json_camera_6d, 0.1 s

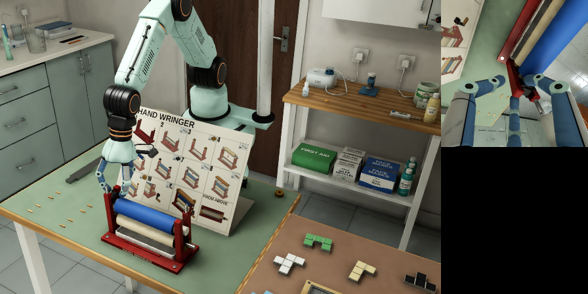R -286 116 1154, -12 94 33, -44 25 -86, 38, tips 0 -27 146, 24 14 146, -24 14 146. Base. Camera 816, 1 -87 -50
{"arm": {"position": [-0.286, 0.116, 1.154], "rotation": [0.889, 0.248, -0.384, -0.442, 0.247, -0.862], "gripper": 0.038, "thumb": [0.000, -0.027, 0.146], "index": [0.024, 0.014, 0.146], "middle": [-0.024, 0.014, 0.146]}, "base": [0.000, 0.000, 0.000]}

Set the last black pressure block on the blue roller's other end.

{"arm": {"position": [-0.285, 0.105, 1.148], "rotation": [0.889, 0.248, -0.384, -0.442, 0.247, -0.862], "gripper": 0.038, "thumb": [0.000, -0.027, 0.146], "index": [0.024, 0.014, 0.146], "middle": [-0.024, 0.013, 0.146]}, "base": [0.000, 0.000, 0.000]}
